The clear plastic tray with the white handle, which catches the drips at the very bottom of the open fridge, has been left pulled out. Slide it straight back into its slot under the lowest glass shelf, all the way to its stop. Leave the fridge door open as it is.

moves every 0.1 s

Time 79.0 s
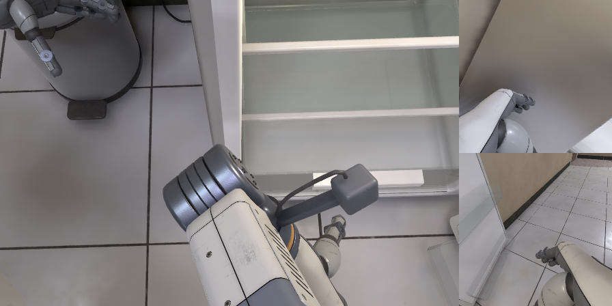C572 R529631261553582523519515403096t515488623i521606624m504606625r487607622l472604602e510550225 L446645344576528441438501422096t515512623i521394624m504394625r487393622l472396602e351644303

hold
R501499501501499501500
R503498502502496502500e502505486
R506497502504494504500
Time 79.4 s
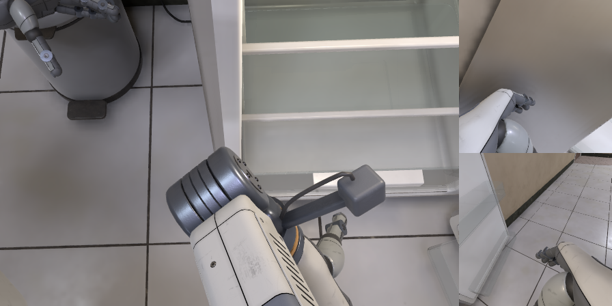C572 R530630261550582527523518404096t515488623i521606624m504606625r487607622l472604602e511551222 L446645344576528441438501422096t515512623i521394624m504394625r487393622l472396602e351644303

R508496502506492506500
R510496502507489507500
R512496502508487507500
R513497501508485507500
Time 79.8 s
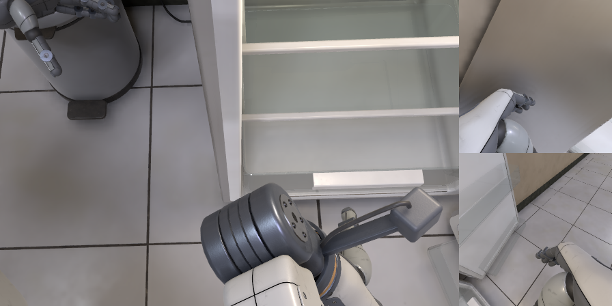C572 R534629263535583544536531412096t515488623i521606624m504606625r487607622l472604602e510556206 L446645344576528441438501422096t515512623i521394624m504394625r487393622l472396602e351644303

R514498501508484506500
R513502501507484505500
R513505501506483504500
R513510502506483503500
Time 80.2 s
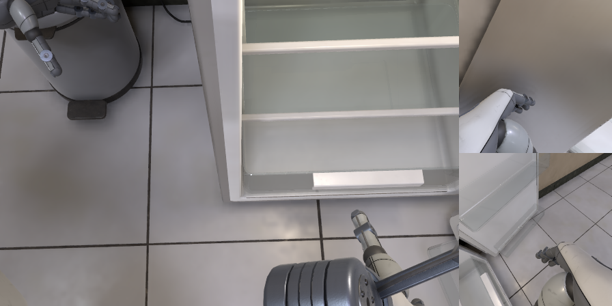C572 R539630264516579559554544428096t515488623i521606624m504606625r487607622l472604602e508573190 L446645344576528441438501422096t515512623i521394624m504394625r487393622l472396602e351644303

R512516502505483502500e495568482
R510522502504481501500e490575488
R509528501504481500500e485564494
R509534499504482499500
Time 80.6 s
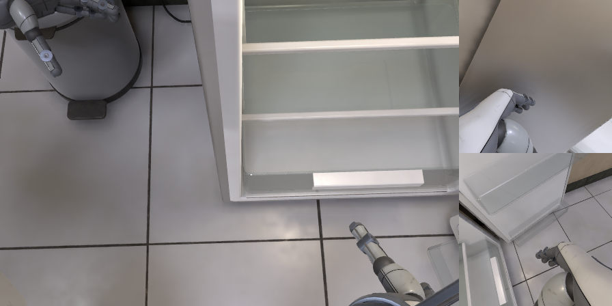C572 R542640265497575567570549448096t515488623i521606624m504606625r487607622l472604602e503601184 L446645344576528441438501421096t515512623i521394624m504394625r487393622l472396602e351644303

R508538499504483497500
R506540499504483494500
R504542500504483492500
R501543501505484492500
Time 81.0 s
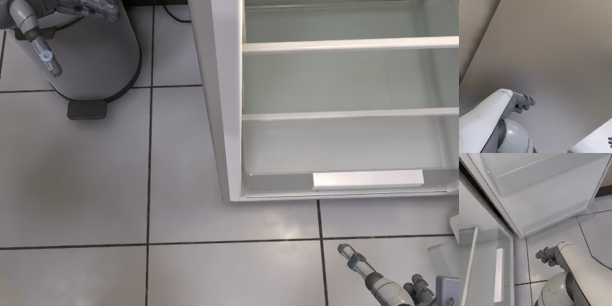C572 R544657265486571569585544472096t515488623i521606624m504606625r487607622l472604602e494615181 L446645344576528441438501421096t515512623i521394624m504394625r487393622l472396602e351644303

R499545503505484492500
R498548506505485490500
R496551508505486489500
R495552511504487489500
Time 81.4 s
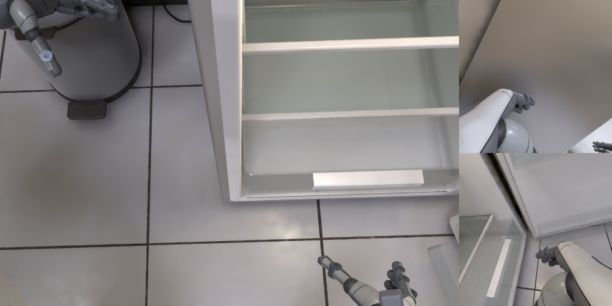C572 R543679268480568570594532495096t515488623i521606624m504606625r487607622l472604602e488623182 L446645344576528441438501421096t515512623i521394624m504394625r487393622l472396602e351644303

R496550515502489488500
R496549520501490488500
R496548524500491488500
R497545529498492486500
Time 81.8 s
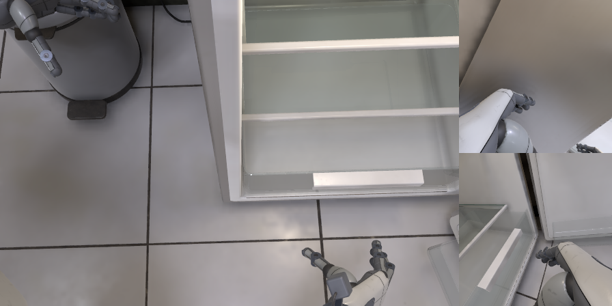C572 R541700277483571568598514510096t515488623i521606624m504606625r487607622l472604602e487634192 L446645344576528441438501421096t515512623i521394624m504394625r487393622l472396602e351644303

R497541535497492486500
R496533537497494487500
R496525537498496489500e483526545
R496515533499498492500
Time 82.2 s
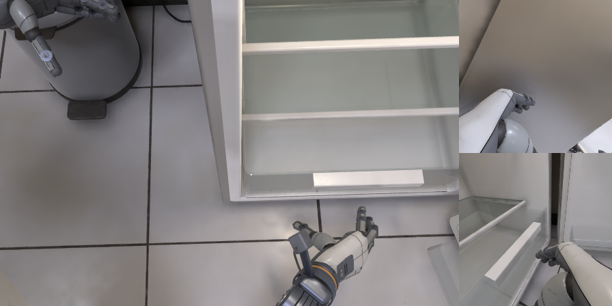C572 R540714293490576565598497518096t515488623i521606624m504606625r487607622l472604602e482646210 L446645344576528441438501421096t515512623i521394624m504394625r487393622l472396602e351644303

R497507529499499496500
R500502524e492508525
R500500524501500500500e494506524
R499500527502500500500e499503525
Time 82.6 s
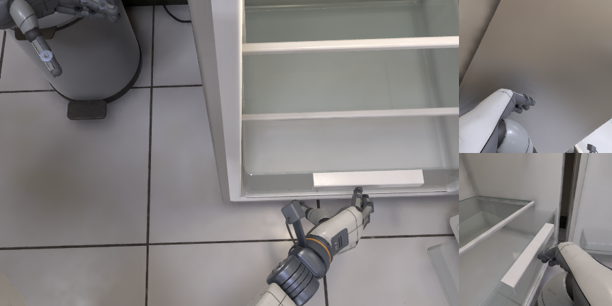C572 R540715301492577564598495518096t515488623i517606624m504606625r487607622l472604602e479650222 L446645344576528441438501421096t515512623i521394624m504394625r487393622l472396602e351644303

R497499538504499500500i503500500
R497498543504499500500i505499501
R497498542503498501500i506498501
R497497536503497501500i507498502
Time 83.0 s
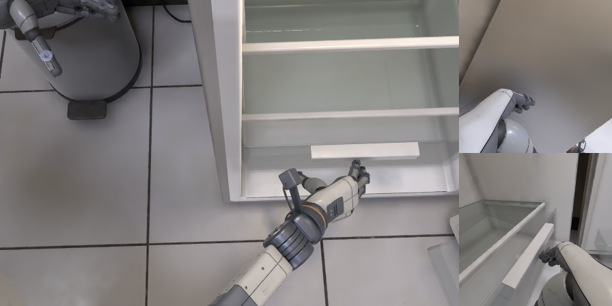C572 R540715317493574567599494516096t515488623i515608623m503607625r487607622l472604602e479650235 L446645344576528441438501421096t515512623i521394624m504394625r487393622l472396602e351644303

R498497528503497500500i508497502
R498497518i509497502
R498496511i509497502
Ri509497502
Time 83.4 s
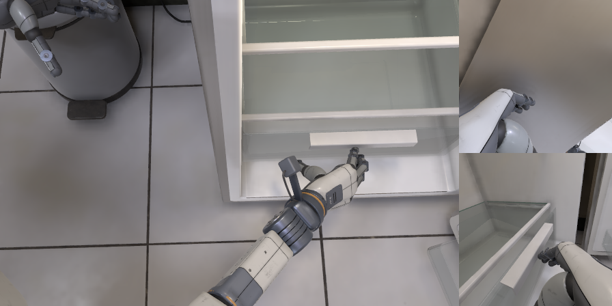C572 R540716321493573568599494516096t515488623i517607624m504607625r487607622l472604602e482648241 L446645344576528441438501421096t515512623i521394624m504394625r487393622l472396602e351644303

Ri510497502
Ri510496502
R497495509i511496502
R497494512i511496502
R497494513i511495502
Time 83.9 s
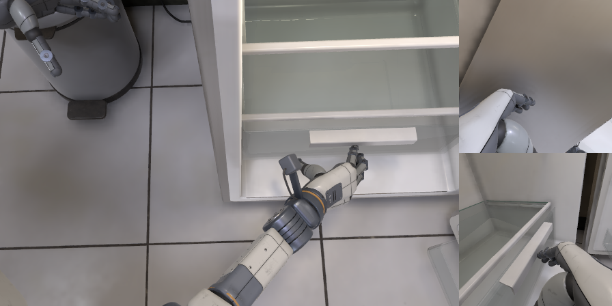C572 R540716322493573568599495516096t515488623i519607624m504607625r487607622l472604602e482647242 L446645344576528441438501421096t515512623i521394624m504394625r487393622l472396602e351644303

R497494513i512495502
R497494513i511495502
R497493514i511494502
R497493514i510494502
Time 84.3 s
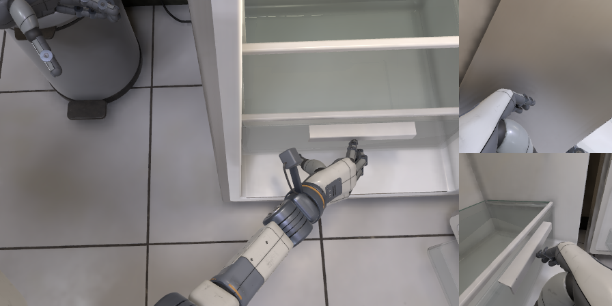C572 R540716324493573568599495515096t515488623i521607624m504607625r487607622l472604602e483646245 L446645344576528441438501421096t515512623i521394624m504394625r487393622l472396602e351644303

R497493514
R497493514
R497493514i509493502
R500500500500500500500
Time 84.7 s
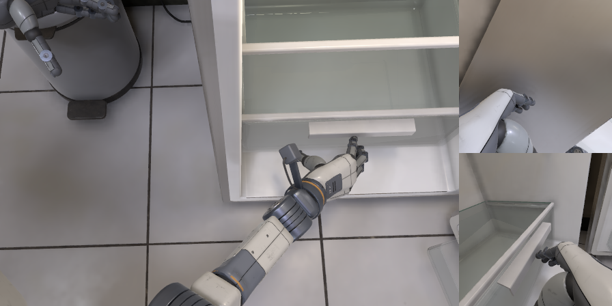C572 R541717326495573568599494514096t515488623i522605625m504607625r487607622l472604602e483645248 L446645344576528441438501422096t515512623i521394624m504394625r487393622l472396602e351644303

hold
Ri506496501
Ri503497501
Ri502497501
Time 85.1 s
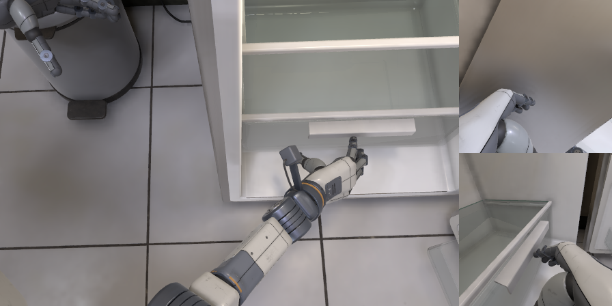C572 R540717325494573568599495513096t515488623i526604625m504607625r487607622l472604602e483645248 L446645344576528441438501421096t515512623i521394624m504394625r487393622l472396602e351644303

hold
R499496502i501497501
R499497495i502497501
R500496484500497499500i502498501
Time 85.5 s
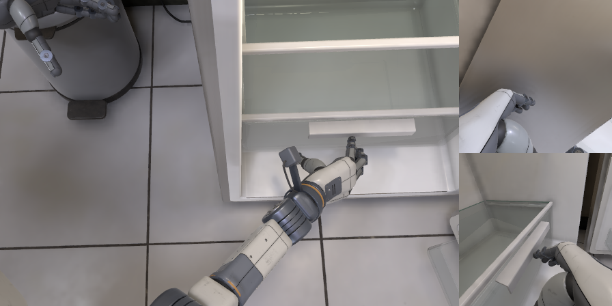C572 R540717324494573568599495515096t515488623i527602626m504607625r487607622l472604602e482646246 L446645344576528441438501422096t515512623i521394624m504394625r487393622l472396602e351644303

R502496468i498501500
R503493457498498500500i495503499
R503489452498498500500i495504499
R503485451498498499500i496503499
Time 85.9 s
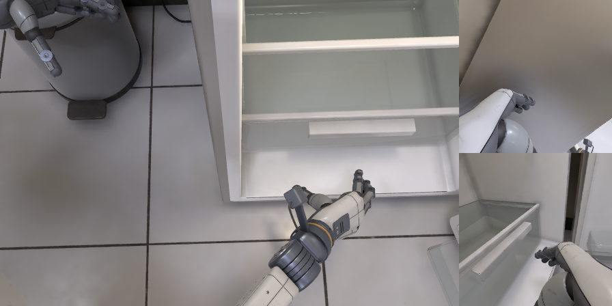C572 R541714308492575566598495518096t515488623i523605625m504607625r487607622l472604602e480650227 L446645344576528441438501422096t515512623i521394624m504394625r487393622l472396602e351644303

R502483454498498499500
R502482461
R502485472500498500500
R501489483
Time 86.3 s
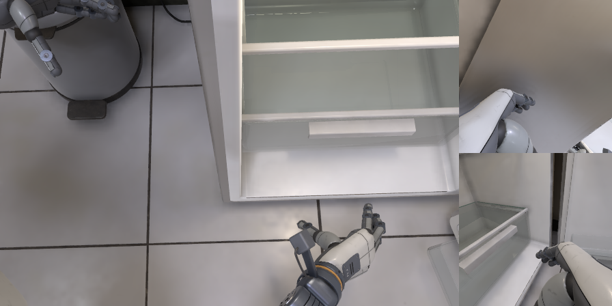C572 R541707290491576564598494520096t515488623i521606624m504607625r487607622l472604602e480646208 L446645344576528441438501422096t515512623i521394624m504394625r487393622l472396602e351644303

R500494492
hold
R500500499499500500500
hold
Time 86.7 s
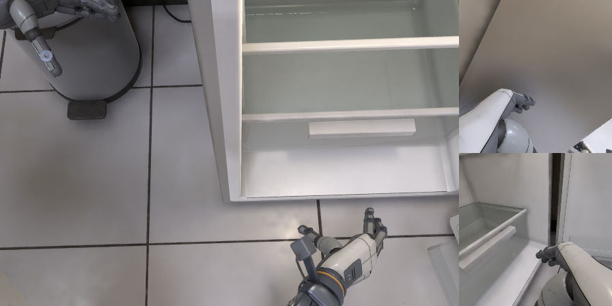C572 R541705288491576564598495521096t515488623i521606624m504607625r487607622l472604602e480645206 L446645344576528441438501422096t515512623i521394624m504394625r487393622l472396602e351644303

hold
hold
hold
hold
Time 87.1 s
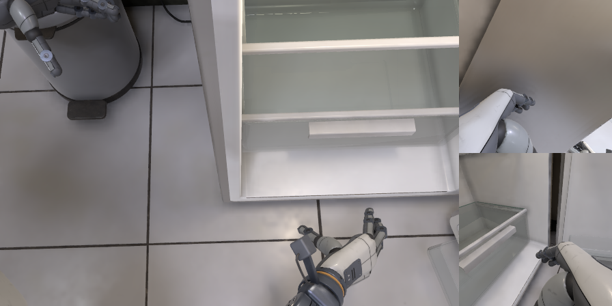C572 R541705288491576564598495521096t515488623i521606624m504607625r487607622l472604602e480645206 L446645344576528441438501422096t515512623i521394624m504394625r487393622l472396602e351644303

hold
hold
hold
hold
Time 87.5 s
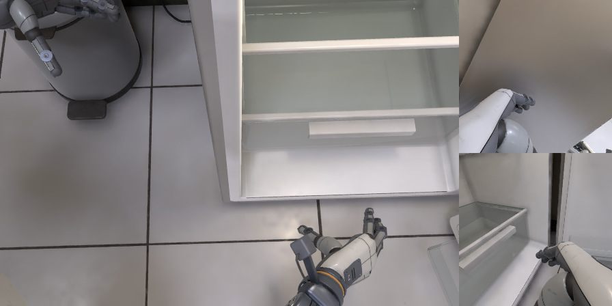C572 R541705288491576564598495521096t515488623i521606624m504607625r487607622l472604602e480645206 L446645344576528441438501422096t515512623i521394624m504394625r487393622l472396602e351644303

done
